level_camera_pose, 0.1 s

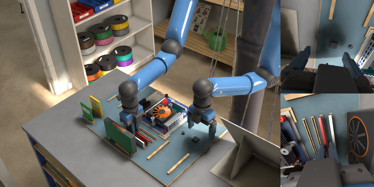R -118 1035 1035, 1 100 0, -71 0 -70, 13. L 162 1006 980, 0 100 0, -70 0 71, 94. Base. Camera 1088, -6 63 78, 100 9 0
R470759509501600500429500430013 L541751495500600500430500571094 B500500500

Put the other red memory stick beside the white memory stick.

R470759509500600500429500430000
